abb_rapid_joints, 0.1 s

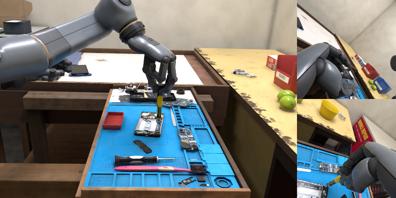R joints 66 22 -45 61 17 -98 83, 748 -163 132, 4 -7 -100, 66 -75 8, 4, tips 17 35 123, 24 55 124, 6 56 124, -14 43 56. L joints 122 13 -128 115 -143 99 61, 540 26 149, 89 -45 -6, -46 -89 -5, 42, tips 17 -17 124, 26 -76 124, 6 -75 124, -13 -41 66. Torso joints 496. Camera 451 -746 353, 39 85 -36, 91 -40 3
T_ROB_R: MoveAbsJ [66.2,21.6,-45.1,60.7,17.2,-97.8,83.2], vmax, fine, tool0;
T_ROB_R: g_MoveTo 3.8;
T_ROB_R: Set_thumb [16.6,35.0,122.7];
T_ROB_R: Set_index [24.2,55.0,124.4];
T_ROB_R: Set_middle [5.6,55.7,124.2];
T_ROB_R: Set_ring [-13.5,42.6,56.0];
T_ROB_L: MoveAbsJ [122.1,12.9,-127.7,114.9,-143.0,99.5,60.5], vmax, fine, tool0;
T_ROB_L: g_MoveTo 41.9;
T_ROB_L: Set_thumb [17.0,-17.5,123.6];
T_ROB_L: Set_index [26.2,-76.3,124.5];
T_ROB_L: Set_middle [5.6,-75.5,124.0];
T_ROB_L: Set_ring [-13.1,-40.5,66.4];
Set_torso [496.2];

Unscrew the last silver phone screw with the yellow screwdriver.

T_ROB_R: MoveAbsJ [75.0,16.3,-52.1,44.4,24.2,-101.6,96.0], vmax, fine, tool0;
T_ROB_R: g_MoveTo 0.0;
T_ROB_R: Set_thumb [17.5,45.0,119.6];
T_ROB_R: Set_index [24.2,49.3,122.3];
T_ROB_R: Set_middle [5.6,50.5,122.0];
T_ROB_R: Set_ring [-13.4,42.6,55.9];
T_ROB_L: MoveAbsJ [122.0,12.9,-127.8,114.9,-143.1,99.5,60.6], vmax, fine, tool0;
T_ROB_L: Set_thumb [17.1,-17.3,123.4];
T_ROB_L: Set_index [26.6,-76.1,124.4];
T_ROB_L: Set_ring [-13.3,-40.5,66.5];
